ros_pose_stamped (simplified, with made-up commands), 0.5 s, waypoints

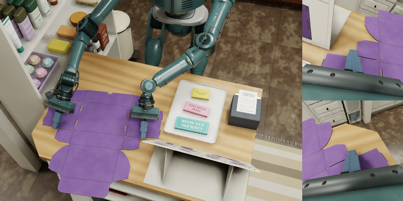R 751 -399 835, 78 -16 -61, -20 -98 0, 0. L 725 -15 835, 79 5 -61, 7 -100 0, 0. Base. Camera 1369 216 2051, -55 -16 -82, -22 97 -4
right_pose: {position: {x: 0.7513, y: -0.3988, z: 0.8352}, orientation: {x: 0.893, y: -0.088, z: 0.440, w: 0.044}}
right_gripper: {position: 0.0000}
left_pose: {position: {x: 0.7252, y: -0.0153, z: 0.8352}, orientation: {x: -0.895, y: -0.031, z: -0.444, w: 0.015}}
left_gripper: {position: 0.0000}
base: {forward: 0.0000, left: 0.0000, turn_left: 0.000}

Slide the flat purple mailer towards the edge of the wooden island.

right_pose: {position: {x: 0.7513, y: -0.3981, z: 0.8333}, orientation: {x: 0.893, y: -0.088, z: 0.439, w: 0.043}}
left_pose: {position: {x: 0.7244, y: -0.0164, z: 0.8324}, orientation: {x: -0.897, y: -0.030, z: -0.440, w: 0.014}}
base: {forward: -0.0292, left: 0.0180, turn_left: -0.028}
